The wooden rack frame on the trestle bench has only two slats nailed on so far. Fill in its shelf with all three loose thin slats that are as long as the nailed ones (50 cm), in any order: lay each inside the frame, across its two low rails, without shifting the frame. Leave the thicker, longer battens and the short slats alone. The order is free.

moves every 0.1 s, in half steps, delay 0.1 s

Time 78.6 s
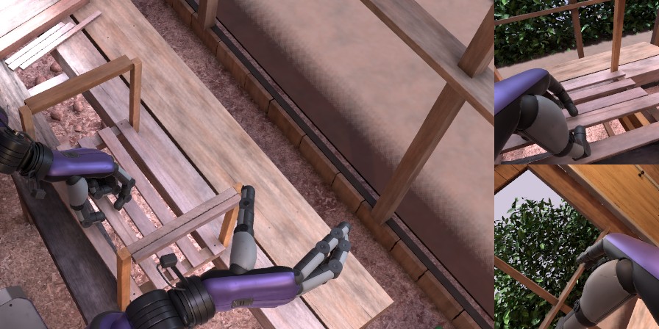C556 R563786416539500592592496461168t526481716i537682718m507683719r478684713l451681680e419869320 L464895470532590470423506436013t530444695i530388697m511421610r482425598l461427589e312834539

L496530508
L496520501
L496514501500500500500
L497510499
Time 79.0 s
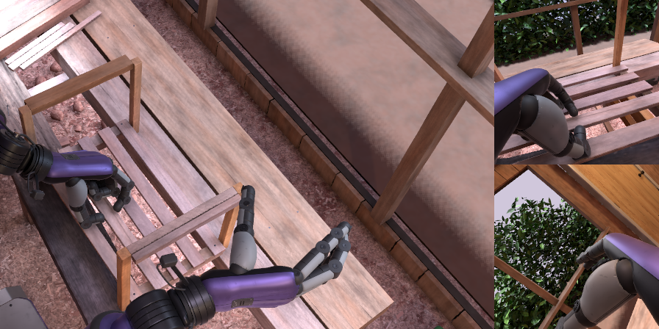C556 R563786416539501592592496461168t526481716i537682718m507683719r478684713l451681680e420869320 L463901472533589469423506437013t530444695i530388697m511421610r482425598l461427589e308835538

hold
hold
L499504498502502499500
L499504498503504498500t500491497i501509497r500499499
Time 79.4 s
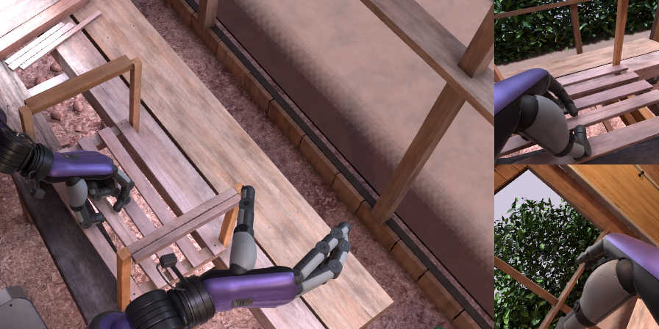C556 R563786416539500592592496461168t526481716i537682718m507683719r478684713l451681680e419869320 L463902472532590469423505437013t531444695i530388697m511421610r482425598l461427589e308834539

Lt500497499i500503499r500500499
Lt500501500i500499500r500501500l500500501
L497502499t500503500i500498500r500501500l500500501
Ll501500500
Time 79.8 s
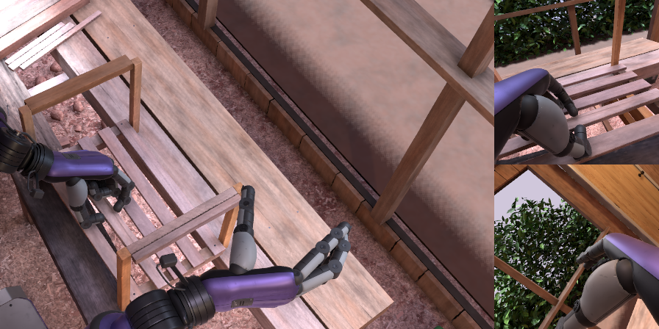C556 R563786416539500592592496461168t526481716i537682718m507683719r478684713l451681680e419869320 L463902472531590469422506438013t532443694i530388698m511421610r482426598l461427589e308834539

Li500499500r500499500l501500500
hold
Lt499502501
hold
Lt498503501l499500500
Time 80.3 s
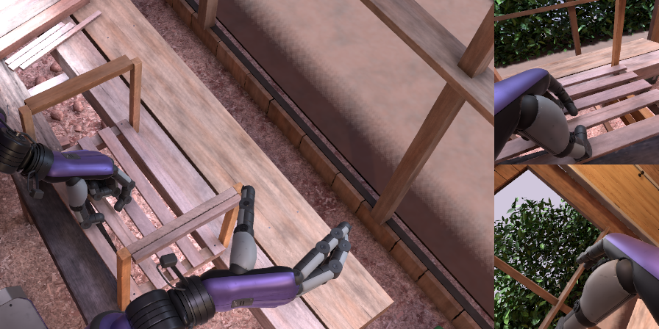C556 R563786416539501592592496461168t526481716i537682718m507683719r478684713l451681680e420869320 L463901473532590469422507438015t532445694i530386698m511421610r483425599l461427589e308834539

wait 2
L495500496t498503501
L495492496t498506501i500498500
L495478496t496514508i497489511m500502509r500501503l500500504
L496462498501500497500t496520519i497487520m500501510r501503511l502503508e515486511
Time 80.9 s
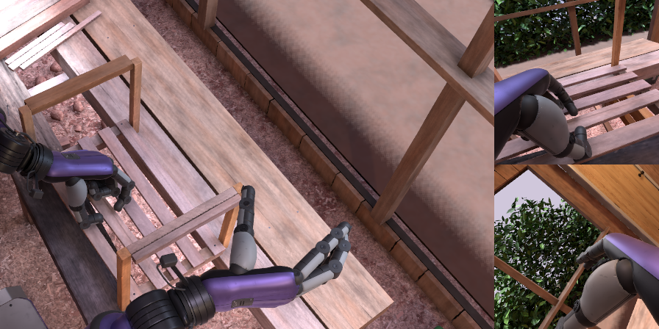C556 R563786416539500592592496461168t526481716i537682718m507683719r478684713l451681680e420869320 L463901472532590469422507438018t530448695i530386698m511421610r483425598l460427589e308834539

L494440495504498495500t497517520m500501510r501502507l502504511e514488510
L488422489509494492500t498510513m500500510r500501504l502502506e510498500
L478414479513490484500i500496503m500501509r499501503l501500503e503514486
L471416471517486479500t500502500m500500507l501500503e495528472
